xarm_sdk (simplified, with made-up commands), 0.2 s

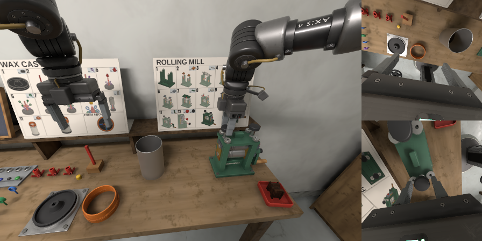R 534 -218 217, 0 0 -100, -100 9 0, 48. L 486 227 293, 0 0 -100, 0 -100 0, 110. Base. Camera 140 -9 498, 85 -8 -52, -10 -100 0
right.set_servo_cartesian([534.0, -218.2, 217.0, -179.9, -0.1, -95.2])
right.set_gripper_position(374)
left.set_servo_cartesian([486.1, 226.8, 292.7, -180.0, 0.0, 0.0])
left.set_gripper_position(850)
base.move(0.0, 0.0, 0.0)

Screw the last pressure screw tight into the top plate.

right.set_servo_cartesian([533.9, -218.2, 217.0, -179.9, 0.0, -86.1])
right.set_gripper_position(204)
left.set_servo_cartesian([485.9, 226.9, 292.6, -180.0, 0.0, 0.0])
